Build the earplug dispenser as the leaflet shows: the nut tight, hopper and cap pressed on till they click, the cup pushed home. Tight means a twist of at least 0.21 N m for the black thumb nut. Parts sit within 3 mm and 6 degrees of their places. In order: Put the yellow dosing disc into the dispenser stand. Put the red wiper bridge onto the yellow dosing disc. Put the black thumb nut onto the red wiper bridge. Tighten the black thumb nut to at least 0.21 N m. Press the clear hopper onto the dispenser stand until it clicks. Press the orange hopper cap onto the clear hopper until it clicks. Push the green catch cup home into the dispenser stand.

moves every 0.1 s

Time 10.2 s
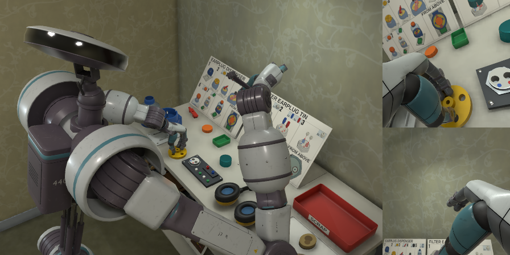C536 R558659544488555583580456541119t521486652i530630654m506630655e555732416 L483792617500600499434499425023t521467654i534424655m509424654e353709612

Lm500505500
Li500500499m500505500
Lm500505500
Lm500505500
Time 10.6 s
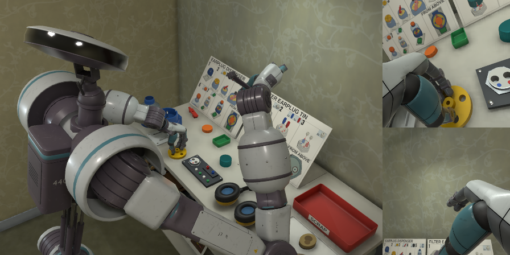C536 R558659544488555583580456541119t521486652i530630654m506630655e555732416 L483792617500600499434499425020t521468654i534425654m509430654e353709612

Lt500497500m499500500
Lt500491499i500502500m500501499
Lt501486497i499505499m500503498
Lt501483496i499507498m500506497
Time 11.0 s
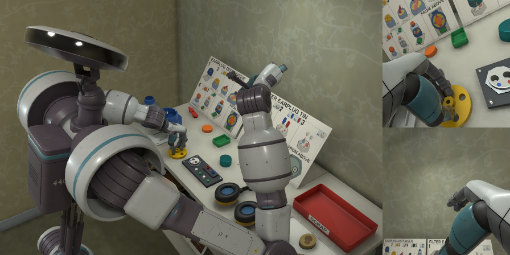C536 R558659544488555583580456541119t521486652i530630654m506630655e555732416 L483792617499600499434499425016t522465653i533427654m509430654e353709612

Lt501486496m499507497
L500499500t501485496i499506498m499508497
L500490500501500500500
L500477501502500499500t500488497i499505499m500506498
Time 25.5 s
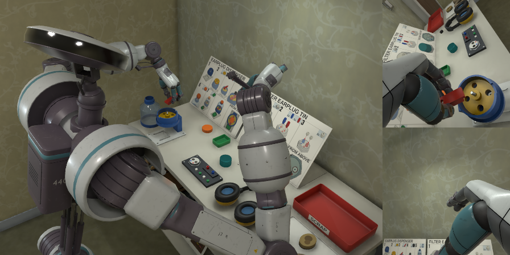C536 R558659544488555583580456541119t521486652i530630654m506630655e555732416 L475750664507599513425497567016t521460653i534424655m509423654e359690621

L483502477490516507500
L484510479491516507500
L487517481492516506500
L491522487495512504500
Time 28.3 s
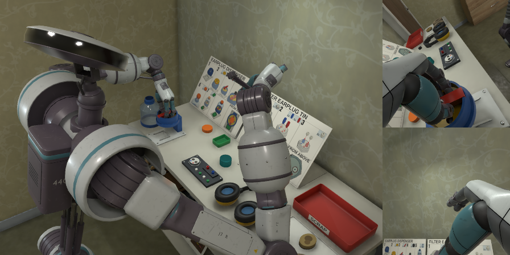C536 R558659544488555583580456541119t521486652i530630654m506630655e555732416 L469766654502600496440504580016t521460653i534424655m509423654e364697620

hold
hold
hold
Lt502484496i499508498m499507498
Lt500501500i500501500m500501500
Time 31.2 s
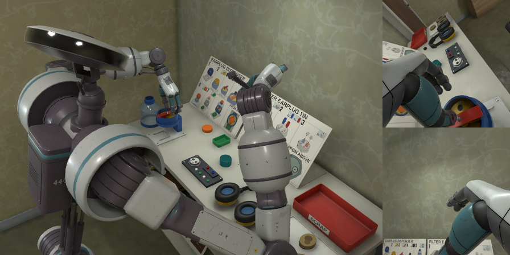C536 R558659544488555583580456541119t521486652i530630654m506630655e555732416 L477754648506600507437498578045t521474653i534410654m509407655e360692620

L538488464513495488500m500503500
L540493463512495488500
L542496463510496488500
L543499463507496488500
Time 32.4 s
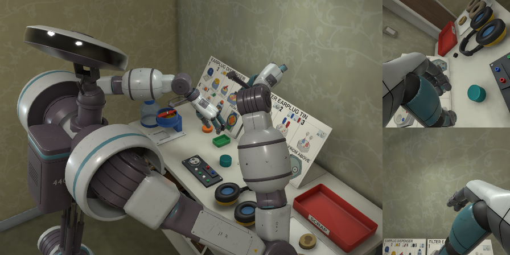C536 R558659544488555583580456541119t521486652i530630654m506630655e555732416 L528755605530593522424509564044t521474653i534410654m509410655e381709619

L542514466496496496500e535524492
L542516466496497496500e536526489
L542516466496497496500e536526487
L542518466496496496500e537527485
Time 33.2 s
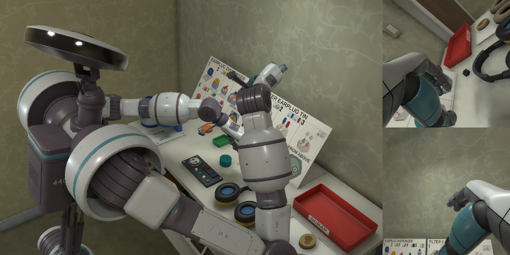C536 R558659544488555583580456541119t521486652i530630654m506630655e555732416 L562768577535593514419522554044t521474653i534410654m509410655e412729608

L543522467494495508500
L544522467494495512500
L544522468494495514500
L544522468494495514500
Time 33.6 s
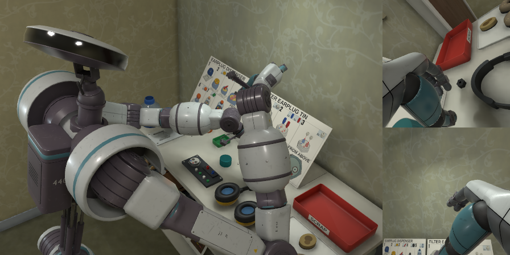C536 R558659544488555583580456541119t521486652i530630654m506630655e555732416 L578777564519598508413514547044t521474653i534410654m509410655e435733597

L542523469494495513500
L539522470494496512500
L530519478496497509500
L519517485497498506500
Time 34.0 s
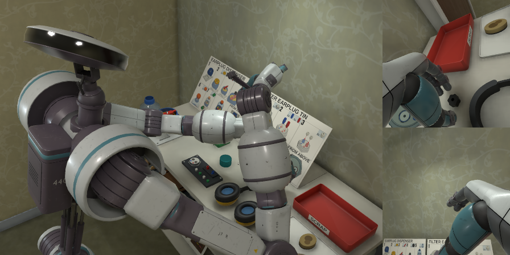C536 R558659544488555583580456541119t521486652i530630654m506630655e555732416 L593785552502600500409502541044t521474653i534410654m509410655e457732584

L508511494499498503500
L502504499
hold
hold
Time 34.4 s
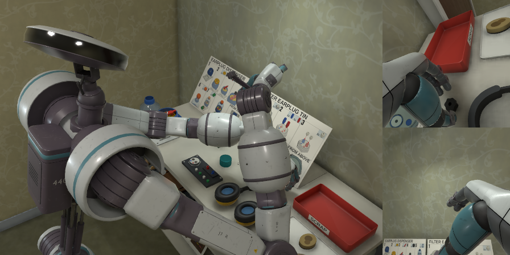C536 R558659544488555583580456541119t521486652i530630654m506630655e555732416 L595788550499600499408500540044t521474653i534410654m509410655e460732581

hold
hold
L501502500500497500500
L501505501500494500500e498501501
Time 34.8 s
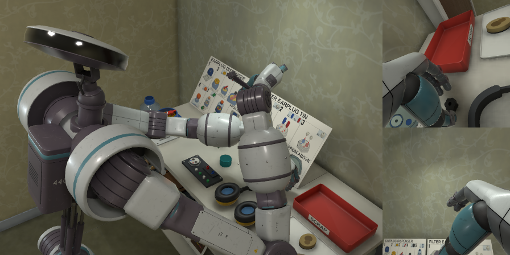C536 R558659544488555583580456541119t521486652i530630654m506630655e555732416 L595788550500600500408500539044t521474653i534410654m509410655e460732581

L501510501500492500500
L502513502501492499500
L501514500
L500513500
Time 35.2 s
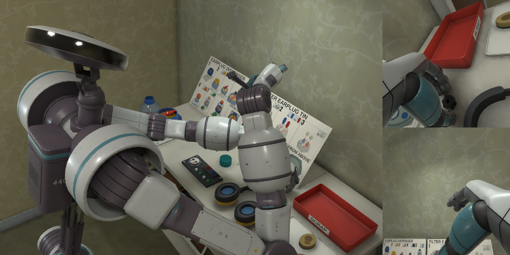C536 R558659544488555583580456541119t521486652i530630654m506630655e555732416 L595793551500600500404500529044t521474653i534410654m509410655e459734580

hold
L500504500
Lt501500500
hold
hold
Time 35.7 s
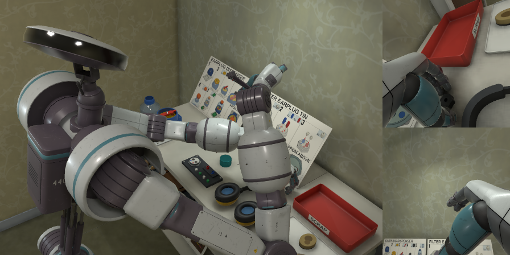C536 R558659544488555583580456541119t521486652i530630654m506630655e555732416 L595795551500600500404500530044t521474653i534410654m509410655e459735579

Lt501496500i500503500m500504500
Lt500495500i500505500m500505500
Lm500505500
Lt500494500i500505500m500505500
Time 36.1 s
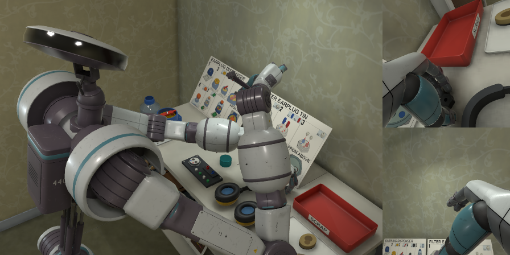C536 R558659544488555583580456541119t521486652i530630654m506630655e555732416 L595795551500600500404500530036t521472654i534415654m509415655e459735579

Lt500494500i500505500m500505500
Lt501494500i500505500m500505500
Lt501493500i500505500m500505500
L500502501t500493499i500505500m500505500
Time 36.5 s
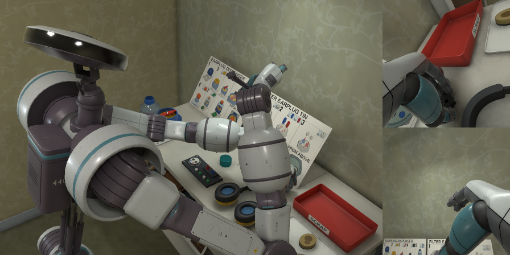C536 R558659544488555583580456541119t521486652i530630654m506630655e555732416 L595794551500600500404500530026t521467654i534421655m509421655e459735579

Lt500493499i500505500m500505500
Lt500497499i499500500m500501500
Lt500492498i499502499m500503498
Lt501487496i499504498m500505497
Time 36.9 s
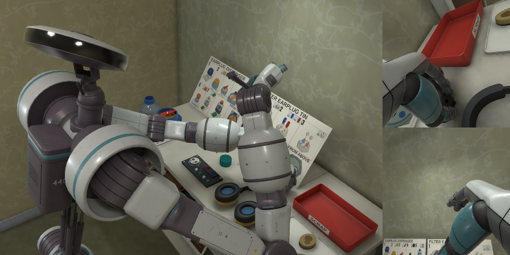C536 R558659544488555583580456541119t521486652i530630654m506630655e555732416 L595795551500600500404500530023t521466653i533422655m509423655e459735579

L500502500t501483496i499507498m500507497
Lt501485496
hold
hold
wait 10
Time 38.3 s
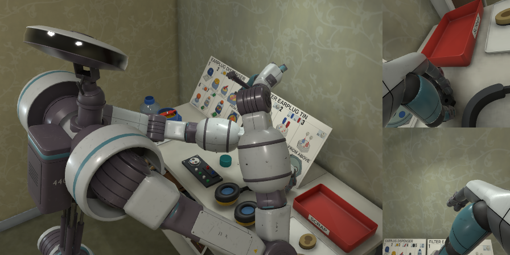C536 R558659544488555583580456541119t521486652i530630654m506630655e555732416 L595795551500600500404500530021t522464653i533422654m509423654e459735579

L497492503500498500500
L491482508500496500500
L479475519500491500500
L466476527500487500500
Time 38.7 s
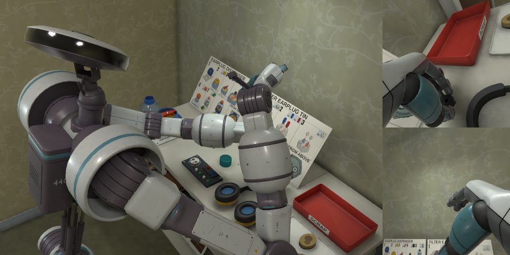C536 R558659544488555583580456541119t521486652i530630654m506630655e555732416 L590788556500600501402500521021t522464653i533422654m509423654e455735584

L458477533499484500500e457502529
L458476535499483500500e457499527
L458476536500483501500e459498524
L458477534500483501500e460498521
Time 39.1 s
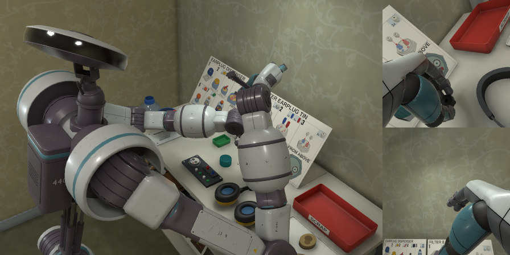C536 R558659544488555583580456541119t521486652i530630654m506630655e555732416 L573778570501600500400501498021t522464653i533422654m509423654e437735594

L458477534500483501500
L458478535500483501500t500486497
L458478536500483501500
L457480536500483501500
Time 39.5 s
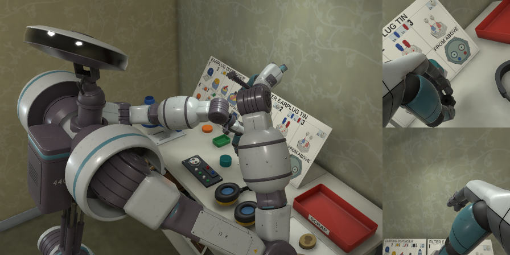C536 R558659544488555583580456541119t521486652i530630654m506630655e555732416 L556769584501600500403501474021t522464653i533422654m509423654e421734602

L457480535500483501500e462491516
L456481536500483501500e463489515
L456481536500483501500e463488514
L456482536500483501500
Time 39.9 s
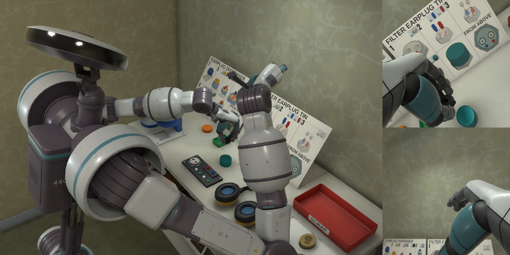C536 R558659544488555583580456541119t521486652i530630654m506630655e555732416 L539761598501600500412501452021t522464653i533422654m509423654e405731608

L456483536500483501500
L456485536500483501500
L456485537500483501500
L456487537500483501500e465483508
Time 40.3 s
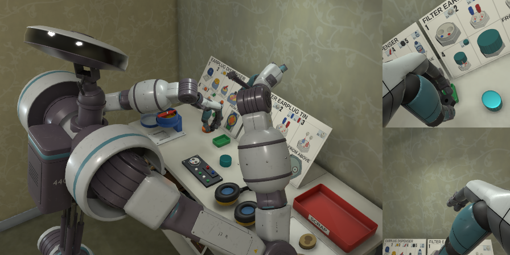C536 R558659544488555583580456541119t521486652i530630654m506630655e555732416 L521755613501600500426501433021t522464653i533422654m509423654e390726611

L456487537500483501500e465481508
L455489538500483501500e465481506
L455490537500483501500e465482504
L454491538500483501500e466481503
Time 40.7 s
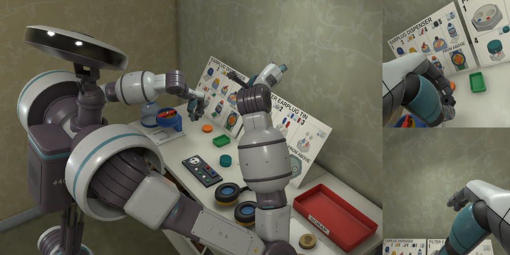C536 R558659544488555583580456541119t521486652i530630654m506630655e555732416 L503751628501600500444501417021t522464653i533422654m509423654e375719614

L455493537500483501500e466481502
L454497537500483501500e467481501
L455499537500483501500e468480500
L455502537500483501500e469480499
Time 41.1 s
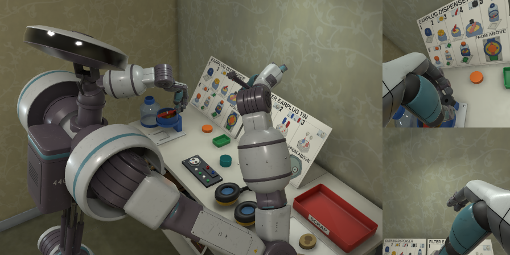C536 R558659544488555583580456541119t521486652i530630654m506630655e555732416 L485750643500600500465500406021t522464653i533422654m509423654e361711614

L457507536500484501500e471482498
L460513533500485500500e475485497
L472518523500488500500
L484517514501492500500
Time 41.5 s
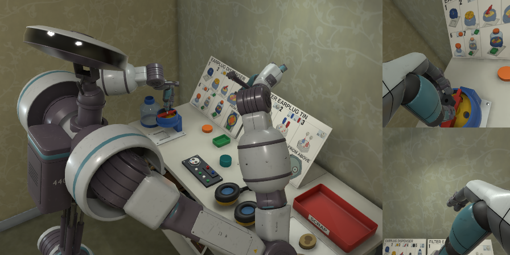C536 R558659544488555583580456541119t521486652i530630654m506630655e555732416 L471755655501600499484499401021t522464653i533422654m509423654e351705613

L494513505
hold
hold
L500500500500500501500
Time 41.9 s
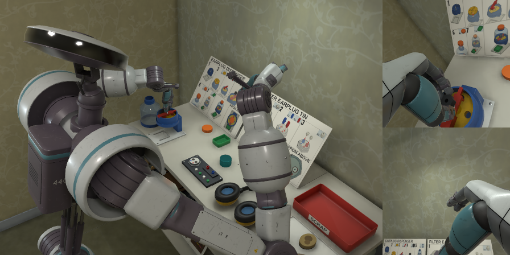C536 R558659544488555583580456541119t521486652i530630654m506630655e555732416 L470757656500600500485500401021t522464653i533422654m509423654e350705613

hold
L500500500
Lt499487496m499507497
L500501499
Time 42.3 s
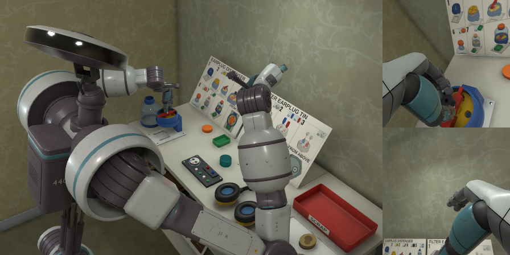C536 R558659544488555583580456541119t521486652i530630654m506630655e555732416 L470757656500600500485500401021t521464653i533422654m509423654e351706613

L500503498
L500504497499500499500
L500505499
L499505501
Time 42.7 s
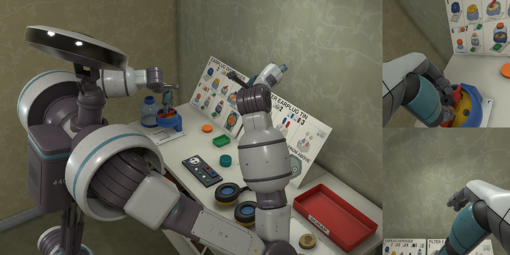C536 R558659544488555583580456541119t521486652i530630654m506630655e555732416 L470759655500600499485499401021t520464653i533423654m508423654e350706612

L500505501
L500505500
L500505499
L500506499
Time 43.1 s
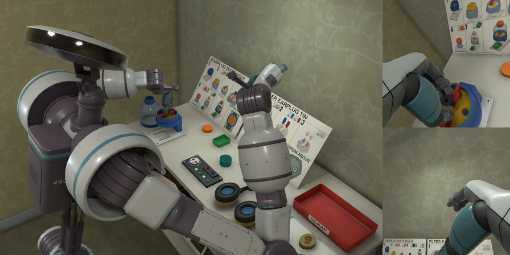C536 R558659544488555583580456541119t521486652i530630654m506630655e555732416 L470761655500600499485499401021t521464653i533423654m508423654e350707612

hold
L500500500
hold
hold
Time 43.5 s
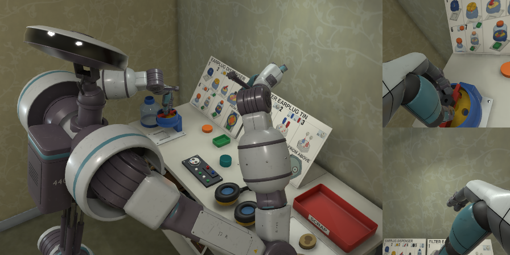C536 R558659544488555583580456541119t521486652i530630654m506630655e555732416 L470761655500600499485499401021t520464653i533423654m508423654e350707612

hold
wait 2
L500500500500501500500
L499500500500507500500
L499500500501515500500
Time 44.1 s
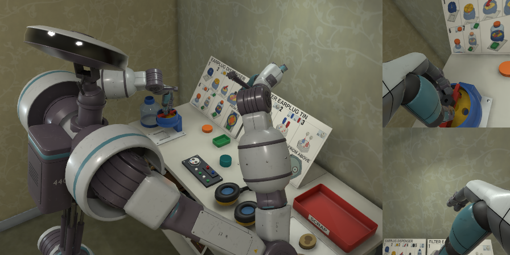C536 R558659544488555583580456541119t521486652i530630654m506630655e555732416 L470761655500600500479500402021t521464653i533423654m508423654e349706612

L499500501500531501500
L499500501500544501500
L499500502500546500500e475453502
L499500502500541499500
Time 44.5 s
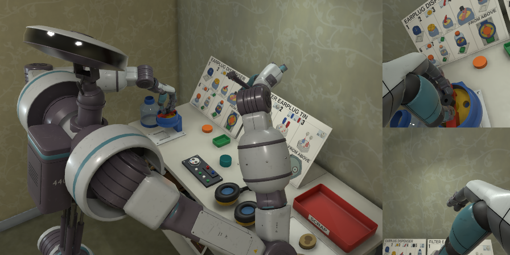C536 R558659544488555583580456541119t521486652i530630654m506630655e555732416 L470761655499600501431499428021t521464653i533423654m508423654e341693612

L499500502499537499500
L499500502499535499500
L499500503499534499500
L499500503499533499500
